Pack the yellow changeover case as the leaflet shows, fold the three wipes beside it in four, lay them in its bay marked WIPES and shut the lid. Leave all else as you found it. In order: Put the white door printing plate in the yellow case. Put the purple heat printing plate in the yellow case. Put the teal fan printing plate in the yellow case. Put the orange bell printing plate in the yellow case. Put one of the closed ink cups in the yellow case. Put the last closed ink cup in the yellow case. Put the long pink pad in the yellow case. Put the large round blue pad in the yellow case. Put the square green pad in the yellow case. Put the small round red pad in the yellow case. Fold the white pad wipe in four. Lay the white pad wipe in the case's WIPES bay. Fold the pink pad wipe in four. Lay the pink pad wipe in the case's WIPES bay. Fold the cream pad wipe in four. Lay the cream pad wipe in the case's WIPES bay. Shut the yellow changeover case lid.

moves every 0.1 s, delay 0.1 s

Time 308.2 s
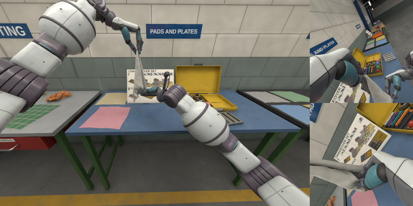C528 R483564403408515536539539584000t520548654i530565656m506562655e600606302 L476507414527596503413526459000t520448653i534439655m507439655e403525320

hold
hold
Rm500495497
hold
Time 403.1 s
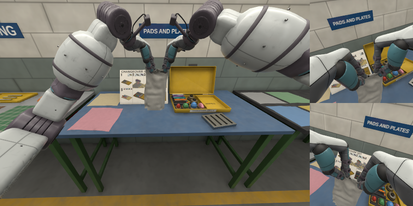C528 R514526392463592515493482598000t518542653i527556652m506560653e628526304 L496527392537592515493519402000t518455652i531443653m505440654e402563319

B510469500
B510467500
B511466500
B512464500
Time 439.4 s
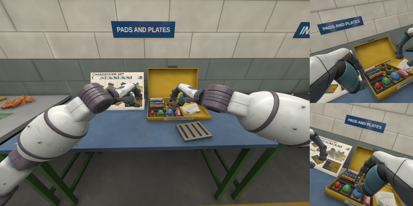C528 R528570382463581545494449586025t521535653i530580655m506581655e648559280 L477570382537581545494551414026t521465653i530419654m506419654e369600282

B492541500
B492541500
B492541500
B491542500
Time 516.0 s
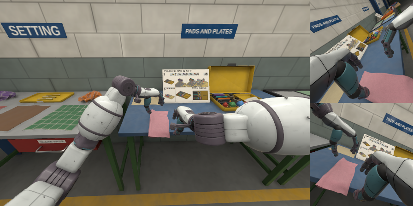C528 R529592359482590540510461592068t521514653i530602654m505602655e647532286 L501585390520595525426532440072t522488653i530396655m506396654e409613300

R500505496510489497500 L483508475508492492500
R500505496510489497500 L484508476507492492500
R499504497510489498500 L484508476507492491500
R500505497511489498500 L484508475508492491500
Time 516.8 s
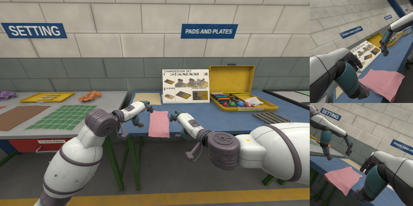C528 R528595356474577559479436574068t521514653i530602654m505602655e656542274 L487590370534578552453562437072t522488653i530396655m506396654e399640263

R499508497511493500500 L493511481509493493500
R498510497512496502500 L498514484510495493500
R496512497512498504500e498522501 L502516487511496494500
R495513497511500505500 L505516489512496494500
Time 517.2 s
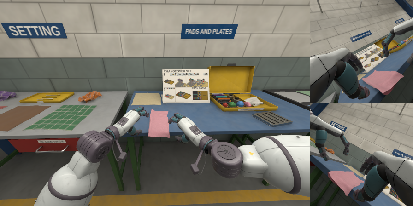C528 R527597355468566568471425560068t521514653i530602654m505602655e658549270 L484594362536567565467575442072t522488653i530396655m506396654e403650241

R495513497512501505500 L507517490512496494500
R495514496512501506500 L509518491512497494500
R495514496512502506500 L509518491512497495500
R494514497513502506500e488525512 L509518491512497495500
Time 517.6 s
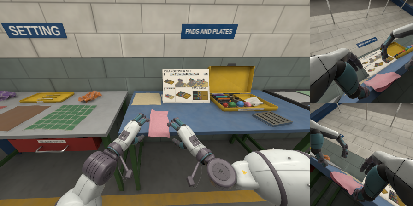C528 R525602354464552578477414546068t521514653i530602654m505602655e656559272 L487600358538551577477586454072t522488653i530396655m506396654e413657222

R494513498513502506500 L509518491512497494500
R494513498512501506500 L509518492512497494500
R494513497511501506500 L509518492512497494500
R495512498511502505500 L508515493511497495500
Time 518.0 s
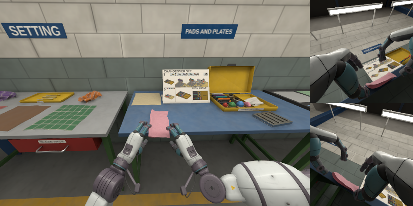C528 R523607353462532587487405529068t521514653i530602654m505602655e650573277 L491607354538531587487595471072t522488653i530396655m506396654e423661204

R496510498509502504500 L507513494509498496500
R497507499507501503500 L505510495506499497500
R498505499504500502500 L503507497504499498500
R499502500502500501500e495502505
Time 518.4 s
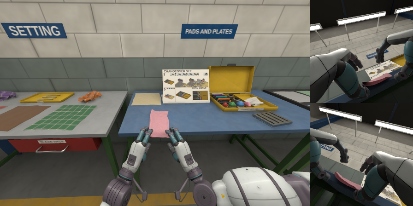C528 R521611352462519591492402517068t521514653i530602654m505602655e646579280 L493611351536519591493598483072t522488653i530396655m506396654e428661199

R499501500 L501501500
hold
hold
hold
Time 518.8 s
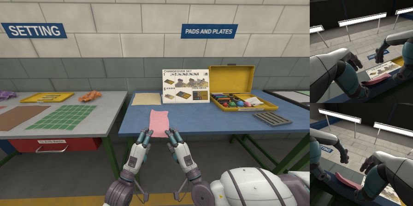C528 R521611352462518591493402516068t521514653i530602654m505602655e645579281 L493611351536518592493598484072t522488653i530396655m506396654e428661199

R500500501 L501500501
R499501503 L501501504
R497502507 L503502508
R495502511 L505502511
R494502512 L506502513
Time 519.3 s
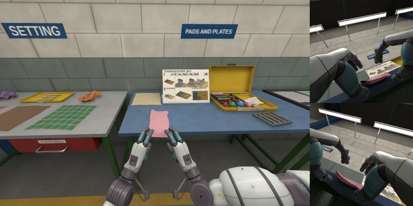C528 R520611354462518591493402516068t521514653i530602654m505602655e644579281 L494612353536518592493598484072t522488653i530396655m506396654e429661200

R494502512 L506503513
R494503512 L506503513
R495503511e492500509 L506502512
R496502508 L505503509
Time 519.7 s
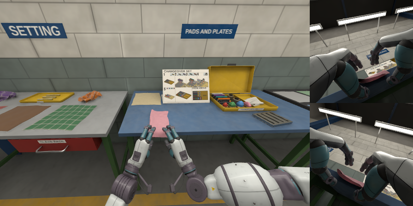C528 R517613360462518591493402516068t521514653i530602654m505602655e640580285 L497613359536518592493598484072t522488653i530396655m506396654e432662207

R498501505 L503501505
hold
R500500500 L500500500
hold
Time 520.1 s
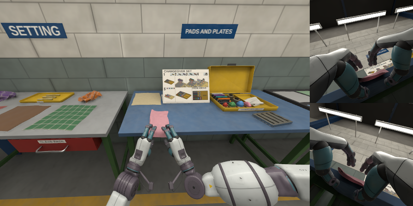C528 R517613361462518591493402516068t521514653i530602654m505602655e640580286 L498613361536518592493598484072t522488653i530396655m506396654e432662208

hold
Rt500504500i500496500m500496500 Lt500495500i500503500m500503500
Rt500505500i500495500m500495500 Lt500493500i500505500m500505500
Rt500505500i500495500m500495500
Rt500504500i500495500m500495500 Lt500496500i500505500m500505500
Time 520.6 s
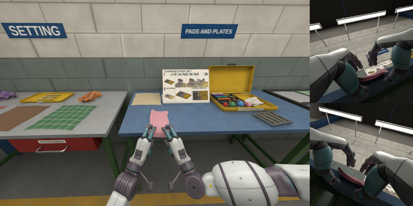C528 R517613361462518591493402516059t522518653i530597654m506598655e640580286 L498614361536518592493598484062t522482653i530400655m506400654e432662208

Rt500504500i500495500m500495500 Lt500497500i500505500m500505500
Rt500504500i500495500m500495500 Lt500497500i500505500m500505500
Rt500504500i500495500m500495500 Lt500497500i500505500m500505500
Rt500504500i500495500m500495500 Lt500497500i500505500m500505500
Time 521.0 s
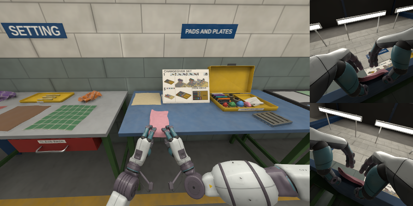C528 R517613361462518591493402516050t522522653i530592654m506592655e640580286 L498614361536518592493598484054t522479653i530405655m506405654e432662208

Rt500504500i500496500m500495500 Lt500496500i500506500m500505500
Rt500504500i500495500m500495500 Li500506500m500505500
Rt500504500i500496500m500495500 Lt499496500i500506500m500505500
Rt499504500i500496500m500495500 Lt499496500i500506500m500505500
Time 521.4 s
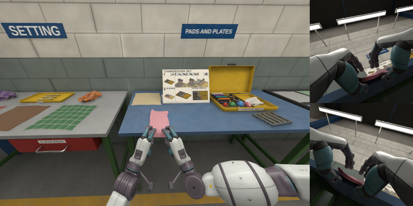C528 R517613361462518591493402516038t522527653i530586654m506585655e640580286 L498614361536518592493598483043t522475653i530413655m506412654e432662208

Rt499504500i500496500m500495500 Lt500496500i500506500m500505500
Rt500505500i500496500m500495500 Lt500496500i500506500m500505500
Rt500505500i500496500m500494500 Lt500495500i500506500m500505500
Rt500505500i500495500m500494500 Lt500495500i500506500m500505500
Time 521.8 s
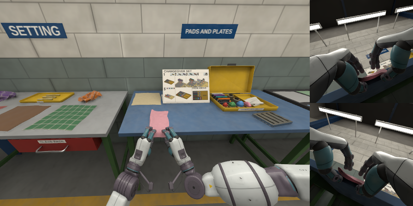C528 R517613361462518591493402516028t522532653i530581654m506579655e640580286 L498614361536518592493598484031t521470653i529420655m506418654e432662208

Rt500505500i500495500m500494500 Lt500495500i500506500m500505500
Rt500505500i500495500m500494500 Lt500495500i500506500m500505500
Rt500505500i500495500m500494500 Lt500495500i500506500m500505500
Rt500505500i500495500m500494500 Lt500495500i500506500m500505500
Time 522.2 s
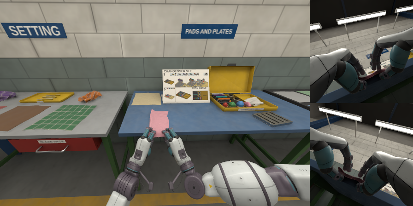C528 R517613361462518591493402516017t522537653i530576655m506572655e640580286 L498614361536518592493598484020t521465653i529427655m506423654e432662208

Rt500505500i500495500m500494500 Lt500495500i500506500m500505500
Rt500505500i500495500m500493499 Lt500495500i500507500m500505500
Rt500506500i500495500m500497499 Lt500495500i500507499m500505500
Rt499506500i500494500 Lt500495500i500507499m500505500
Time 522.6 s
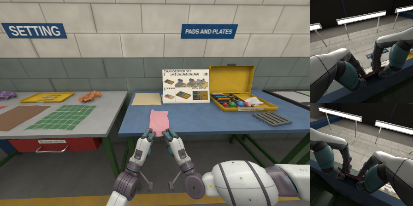C528 R517613361462517591493402516005t522543654i530569655m505569656e640580286 L498614361536518592493598484005t522458653i529435655m506430654e432662208

Rt500506500i500494500 Lt500494500m500505500
Rt500506500i500494500 Lt500494500m500505500
Rt500506500i500494499 Lt500493499m500505500
Rt500508499 Lt500492499m500506499
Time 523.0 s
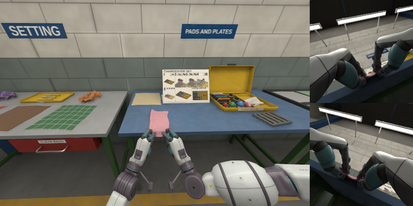C528 R517613361462517591493402516000t521547654i530566656m505569656e640580286 L498613361536518592493598484000t522456654i530437655m506434655e432662208

Rt500509497i499493498m501495498 Lt500487496i500509497m500504498
Rt502519493i499486495m501491496 Lt502477492i499516494m501508496
Rt503529489i498480492m501488495 Lt503468487i499522491m501511494
Rt504531487i498478490m501487494
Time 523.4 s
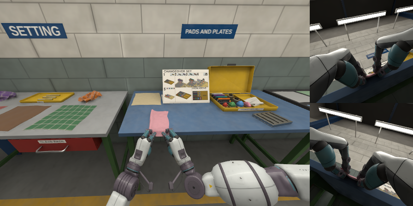C528 R517612361462517591493402516000t520549654i530565656m506568656e640580286 L498613361536517592493598484000t521454654i529436655m506436655e432662208

hold
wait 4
R500502500
hold
L499502500
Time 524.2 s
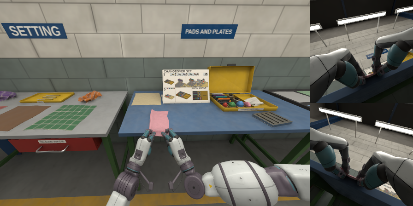C528 R517612361462517591493402516000t521551654i532565656m506568655e640580287 L498613361536517592493598484000t520454654i526436655m506436655e432662209

R501501501
hold
R501501500 L500501501
hold
R500501500 L499501500
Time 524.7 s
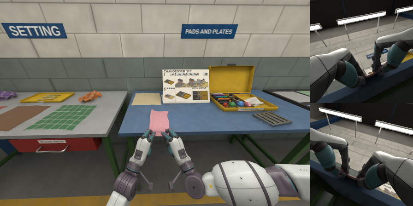C528 R517612361462517591493402516000t521551654i532565656m506567655e640580286 L498613361536517592493598484000t520454654i526436655m506437655e432662208

R500500500 L499500499
R500500499
R501500499 Li502522491
R501499499 L500499500
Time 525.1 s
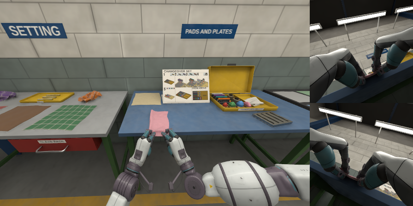C528 R517612361462518591493402516000t521551654i532565656m506567655e640580286 L498613360536518592493598484000t520454654i526436655m506437654e432662208

L500499499
hold
R500500500
Li497520491
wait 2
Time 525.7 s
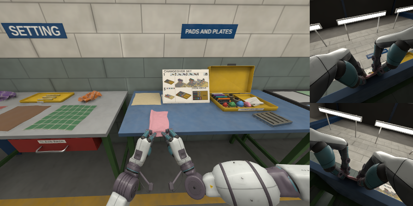C528 R517611360462518591493402516000t521551654i532565656m506566655e640580286 L498613360536518592493598484000t521455654i531439654m506438654e432662208

Ri497478491
hold
hold
Ri500478491
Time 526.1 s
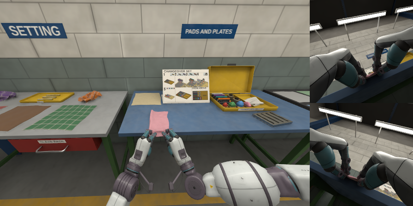C528 R517612360462518591493402516000t519550654i528564655m506565655e640580286 L498613360536518592493598484000t522454654i532438655m506438654e432662208

hold
hold
hold
hold
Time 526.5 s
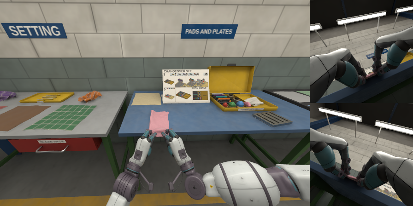C528 R517612360462518591493402516000t521549654i532563655m506564654e640580286 L498613360536518592493598484000t522454654i532438655m506438654e432662208

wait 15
R500499500 L500499500
R500497500 L500498500
R500495500498500500500 L500495500498500500500
R501493499497500500500 L499492500497500500500
R501490499496500501500 L499490500497500500500
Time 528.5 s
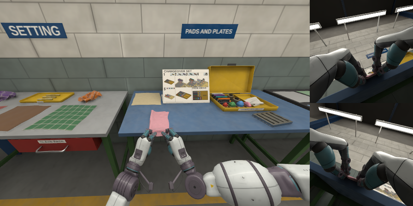C528 R517610360462519591493402518000t521549654i532563655m506564654e641579285 L498611360536519591493598482000t522454654i532438655m506439653e433662208

R500488500496500501500 L500489500496500500500
R500487501495501500500e505488500 L500487501495500500500
R501485501494500500500 L499486502494500500500
R501483504492500500500 L499483504492500500500
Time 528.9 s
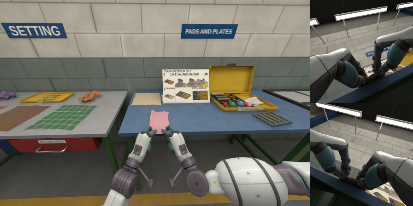C528 R517605361462526589493404526000t521550654i532563655m506564654e643574285 L498606360536526589493596475000t522454654i532438655m506439653e436663210

R500481506490500500500 L499481507490499500500
R500478509488500500500e506478500 L499478510488499500500
R501477512487500500500e506474501 L500478511486500500500
R500476513486500499500e506471501 L499477513485500500500e520497537
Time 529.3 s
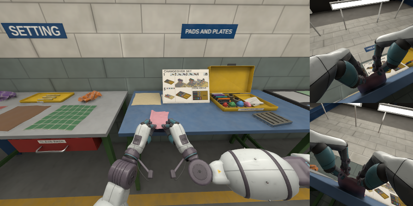C528 R516598363462538584494408539000t521550654i532563655m506564654e645569284 L498599363536538585494592461000t522454654i532438655m506439653e443663215

R500476513485500499500e505470502 L499476514485500500500e511494545
R500475514484500500500 L499475514485500500500e501492552
R500476514484500500500 L499476513485500500500e493489556
R500475513485500500500 L499477513485499500500e488485559
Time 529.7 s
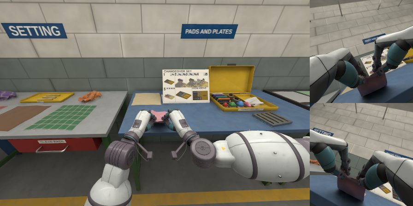C528 R516589369462556574493419558000t521550654i532563655m506564654e647557285 L498590369537556574494581442000t521454654i532438655m506440653e448661234

R500475513485500499500 L499476514485500500500e484480561
R500475514485501499500 L499475514485500500500e482474563
R500474514485501500500 L499475514485500501500e480470563
R500473514486500500500 L499474513486500501500e479467560
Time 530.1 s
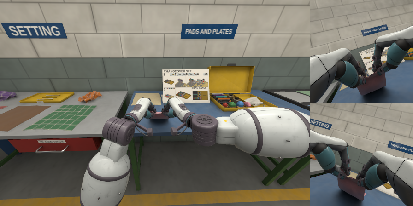C528 R516578375463572559493435576000t521550654i532564655m506564654e646539287 L498580375537572559494565424000t521454654i532438655m506440653e440650265

R500471513488500500500 L499472512488500500500e477463557
R500469512490500499500 L500470511489500500500e471459554
R500469511491500499500 L499468511491501500500e466454551
R500466511491500500500 L499467512491501500500e472453547
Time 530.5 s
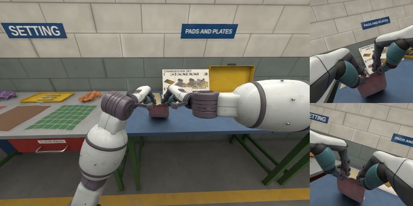C528 R516568379463580548492446584000t521549654i532563655m506564654e645528288 L497569379536580548495554416000t521454654i532438655m506440653e432638282

R500467512491500500500 L498467512491501500500e487456541
R500466512492500500500 L499467512491500500500e487454538
R500467511492501500500 L500467511492500500500e489455534
R500466511492501499500 L499466511492501500500e499458531
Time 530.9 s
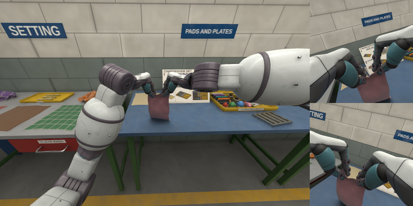C528 R515553383462585536493459591000t521549654i532563655m506563653e640512287 L497554383536586537495541409000t521454654i532438655m506440653e423614304

R500466512492500499500e489477502 L499466511492501500500
R500466512492500500500e491490505 L499466512492500500500e505459526
R500468512492500500500e491495507 L500468512492500500500e494454524
R500470512492500500500e489490507 L500469512492501500500e494456521
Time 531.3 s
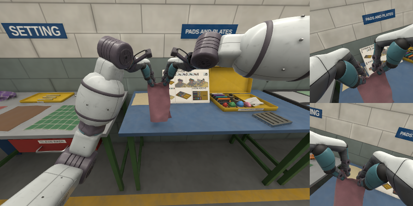C528 R515539388463589525492470595000t521549654i532563655m506563653e636506290 L496540388536589526495530405000t521454654i532438655m506440653e424597315

R499470511493501500500 L499470511493501500500
R499473509494501500500e489494508 L499473509494500500500
R500478507495500500500e491502510 L500478507495500500500e499470511
R501486506496500500500e494503507 L501485506496500500500e491476507
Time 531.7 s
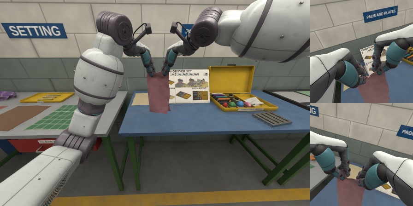C528 R514528391463591516493480598000t521549654i532563655m506563653e631503293 L496529391536592517495520402000t521454654i532438655m506440653e425582322

R501492504 L499491504e489484503
Le494493501
R500498500
L501500500500501499500
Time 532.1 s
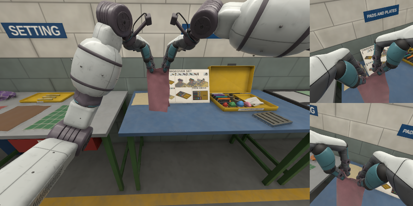C528 R515526392463592515493481598000t521549654i532563655m506563653e631503294 L496526392536592515495519402000t521454654i532438655m506440653e422577322

hold
L500501501
hold
hold
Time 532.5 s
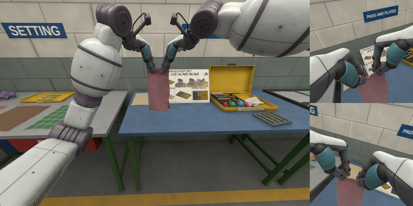C528 R515526392463592515493481598000t521549654i532563655m506563653e630503294 L496526392537592515494519402000t521454654i532438655m506440653e422577322

hold
hold
hold
hold
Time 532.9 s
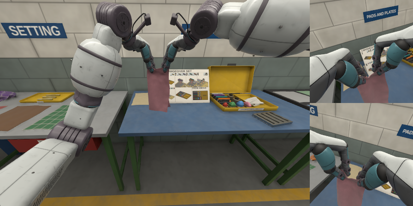C528 R515526392463592515493481598000t521549654i532563655m506563653e630503294 L496526392537592515494519402000t521454654i532438655m506440653e422577322

hold
hold
hold
hold
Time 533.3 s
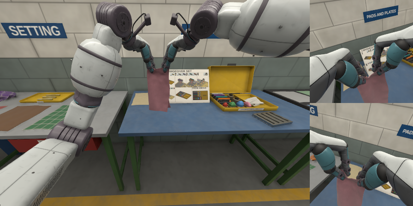C528 R515526392463592515493481598000t521549654i532563655m506563653e630503294 L496526392537592515494519402000t521454654i532438655m506440653e422577322

hold
hold
hold
hold
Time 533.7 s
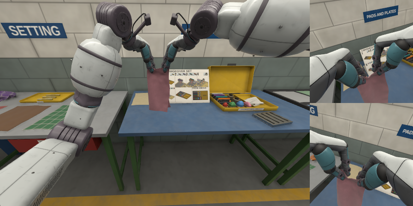C528 R515526392463592515493481598000t521549654i532563655m506563653e631503294 L496526392537592515494519402000t521454654i532438655m506440653e422577322

hold
hold
B500498500
B501497500
B501495500
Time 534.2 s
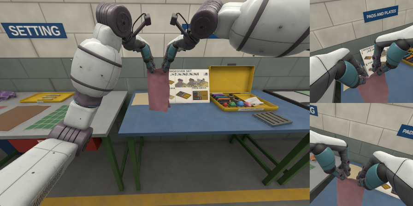C528 R515526392463592515493481598000t521549654i532563655m506563653e631503294 L496526392537592515494519402000t521454654i532438655m506440653e422577322

B502493500
B502491500
B502489500
B502488500
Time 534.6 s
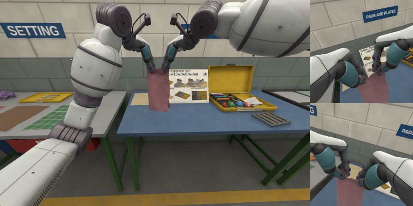C528 R515526392463592515493481598000t521549654i532563655m506563653e631503294 L496526392537592515494519402000t521454654i532438655m506440653e422577322

B503486500
B504484500
B504483500
B504481500
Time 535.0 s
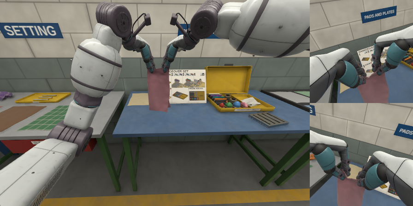C528 R515526392463592515493481598000t521549654i532563655m506563653e632503294 L496526392537592515494519402000t521454654i532438655m506440653e423577323

B504480500
B504478501
B505477501
B506475500
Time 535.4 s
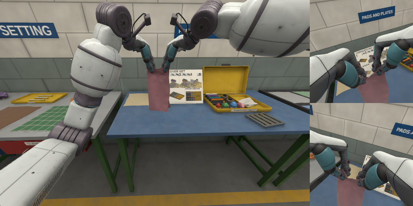C528 R515526392463592515493481598000t521549654i532563655m506563653e631503294 L496526392537592515494519402000t521454654i532438655m506440653e422577322

B506474500
B506472500
B506471500
B506470500
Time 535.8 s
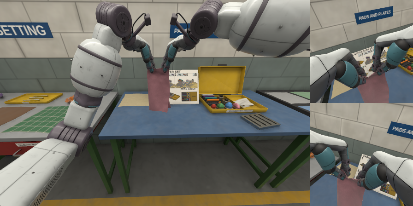C528 R515526392463592515493481598000t521549654i532563655m506563653e631503293 L496527392537592515494519402000t521454654i532438655m506440653e422577322

B506468501
B507467501
B507466500
B508466500
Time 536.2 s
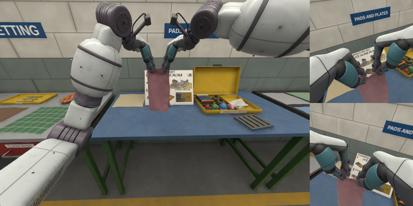C528 R515526392463592515493481598000t521549654i532563655m506563653e631503294 L496526392537592515494519402000t521454654i532438655m506440653e422577322

B508464500
B508463500
B508463500
B508462501
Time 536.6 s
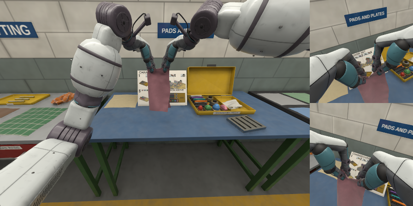C528 R515526392463592515493481598000t521549654i532563655m506563653e632503294 L496526392537592515494519402000t521454654i532438655m506440653e424577323

B508461501
B508460500
B508460500
B509459500
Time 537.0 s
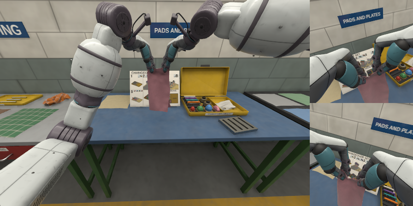C528 R515526392463592515493481598000t521549654i532563655m506563653e631503294 L496526392537592515494519402000t521454654i532438655m506440653e422577322

B509459500
B509459500
B509458501
B509458501
